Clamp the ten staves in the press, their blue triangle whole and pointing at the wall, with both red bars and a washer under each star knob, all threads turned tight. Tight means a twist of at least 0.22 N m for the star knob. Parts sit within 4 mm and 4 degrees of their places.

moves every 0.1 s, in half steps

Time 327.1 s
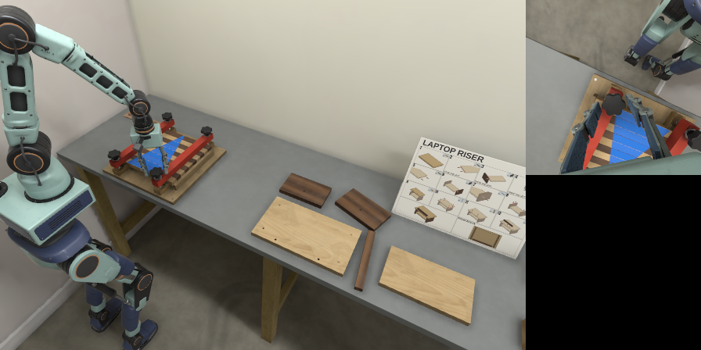C544 R404713481500600500404500472057e351578456

R500500500500384502500
R500500500500384502500
R502502500500384500500
R500500500500384500500
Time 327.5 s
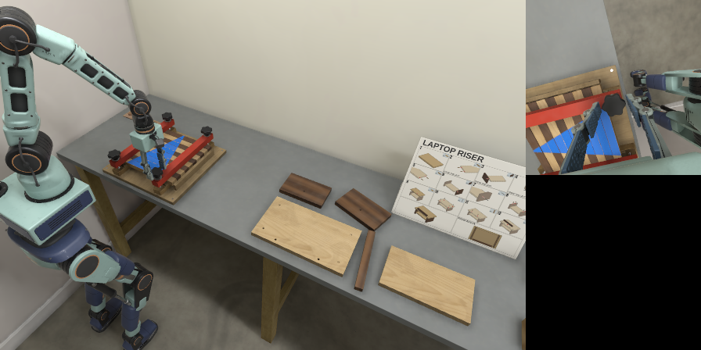C544 R404714481500600500460500408057e352578454

R500500500500386500500
R500500500500384500500e509502485
R500502500500384502500
R500502500500386502500
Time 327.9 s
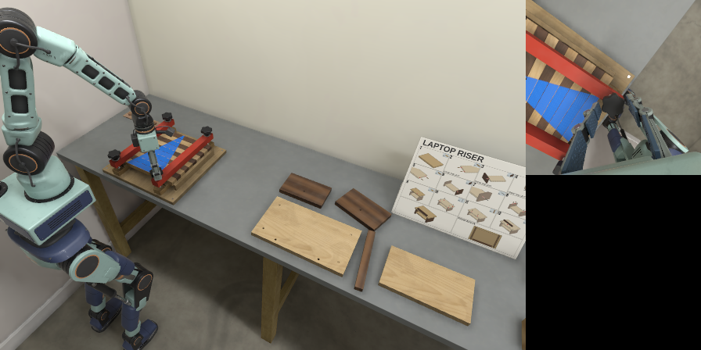C544 R404714481500600500545500411057e353578451

R500500502500386500500
R500500500500386500500
R500500500500384500500
R502500500500384500500
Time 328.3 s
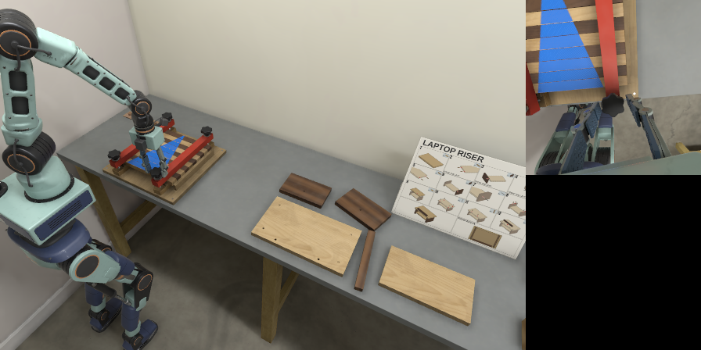C544 R404714482500600500594500466057e354578449

R500500500500384500500
R500500500500386502500
R500502500500386502500e512504479
R500502500500384500500
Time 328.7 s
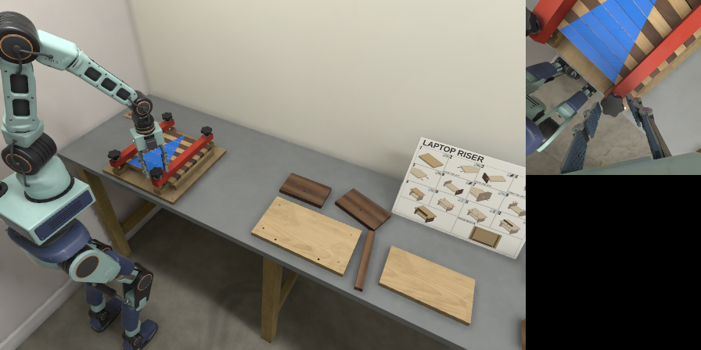C544 R404714482500600500581500559057e356579446

R498500498500384500500
R498500500500384500500
R500502500500386502500
R500500500500424502500
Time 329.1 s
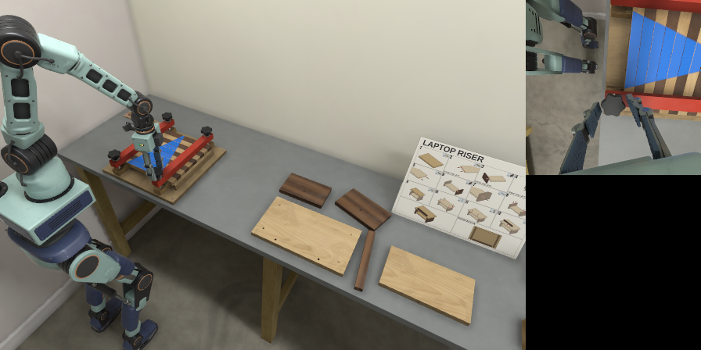C544 R404714481500600500510501599057e358580442

R502500500502470500500
hold
R500500500
R500500500500502500478
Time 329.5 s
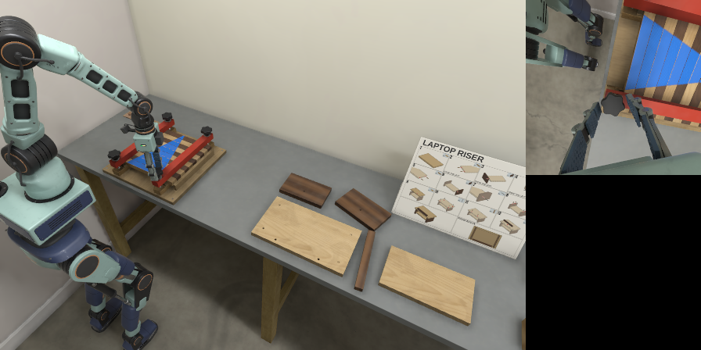C544 R404714482500600500504500600057e359580441

hold
hold
hold
hold
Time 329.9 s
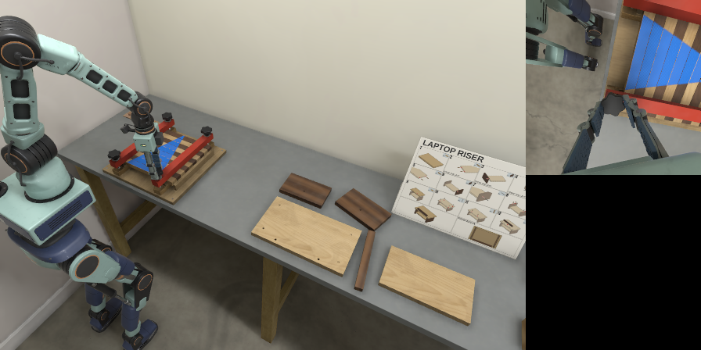C544 R404714481500600500504500600042e359580441

hold
R500500500500502500500
R500500500500538500490
R500500500500586500500
R500500502498610500500
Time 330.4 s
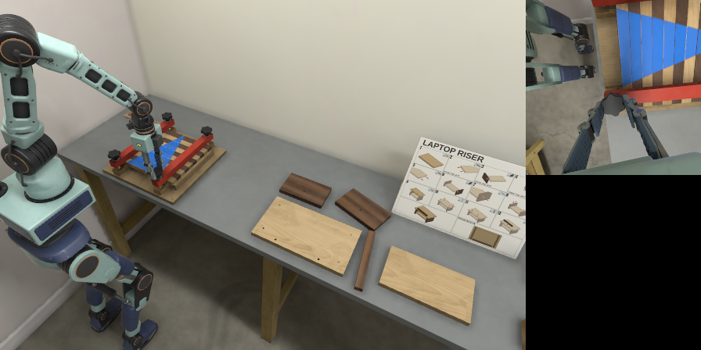C544 R404714481500600500535500594042e357580443

R500500502498616500500e495498516
R500500502500616500500
R502500502500616500500
R502500502500614500500
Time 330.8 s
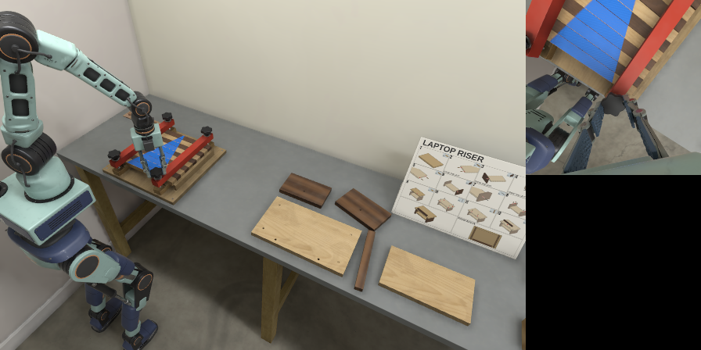C544 R404714481500600500597500523042e356579447

R502500502500614500500
R502500502500614500500
R502500502500618500500
R504500502500616500500
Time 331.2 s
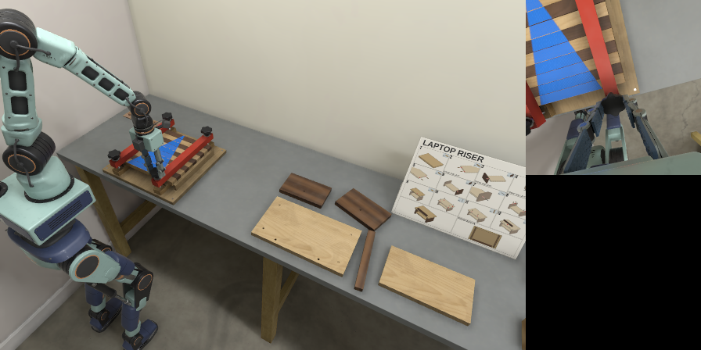C544 R403714481500600500580500440042e354579450

R504500502500616500500
R504500500500614500500
R504500500500616500500
R504500500500616500500
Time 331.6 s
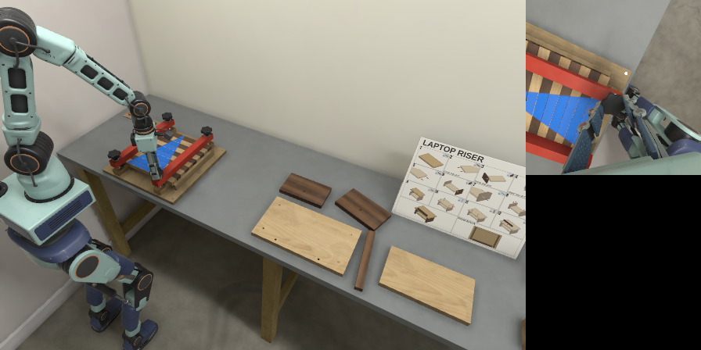C544 R403714481500600500506500400042e353578453

R504500500500616500500
R504500500500616500500e502500504
R504500498500616500500
R504500498500614500500
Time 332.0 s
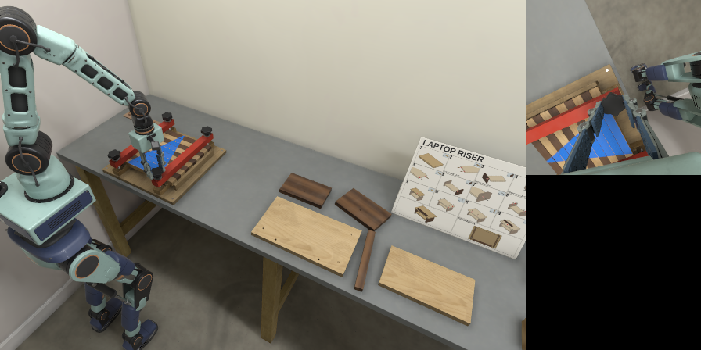C544 R403714482500600500436500423042e352578454

R504500498498616500500
R502500498500616500500
R502500498500616500500
R502500498498614500500
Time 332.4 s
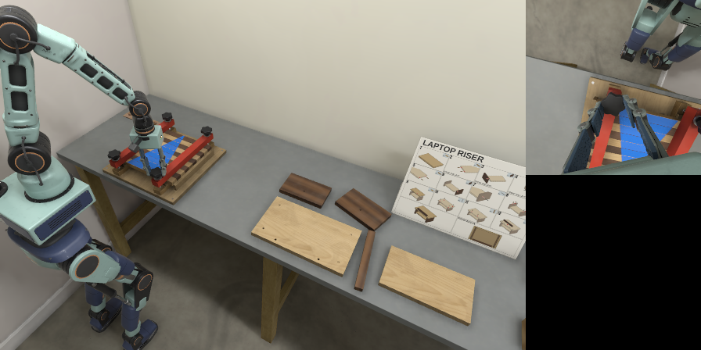C544 R404714482500600500401500511042e351578457

R502500498498612500500
R500500498500576500500
R500500498500530500500
hold
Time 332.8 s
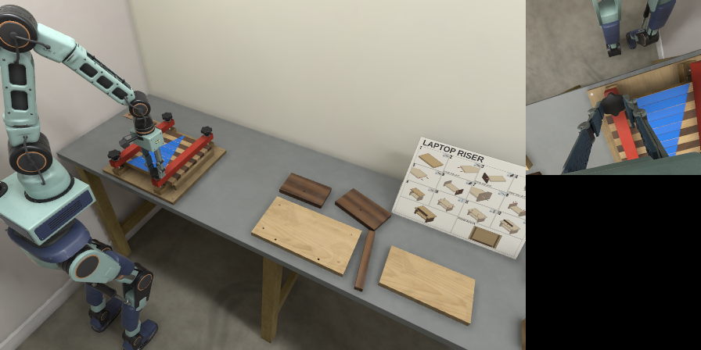C544 R404714482500600500416500554042e351578458

hold
R500500498498500500515
hold
R500500500500500500500
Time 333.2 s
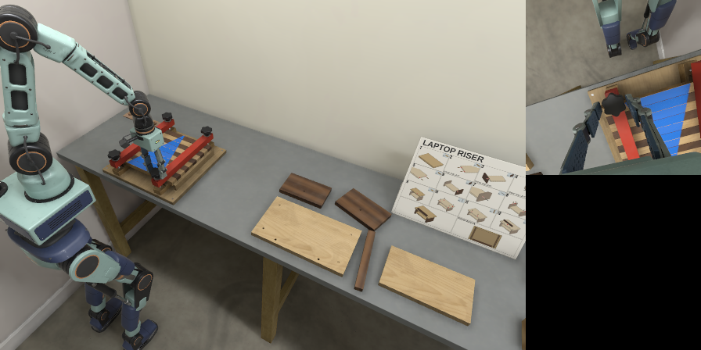C544 R404714481500600500416500554057e350578458

hold
R500500500500482500500
R500500500500438500500
R500500500500400500500
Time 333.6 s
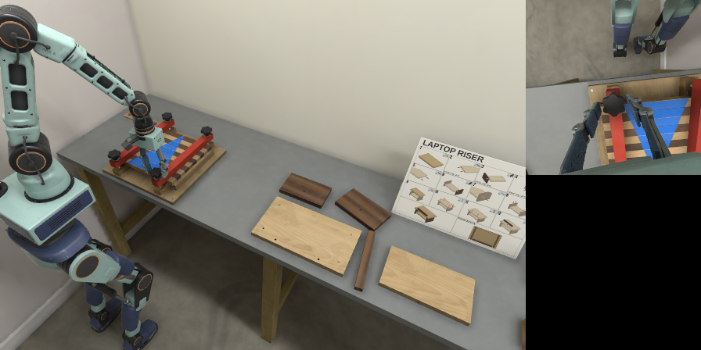C544 R404714481500600500403500526057e351578458

R500500500500386502500
R500500500500384502500e507500484
R500500500500384500500
R500500498500384500500
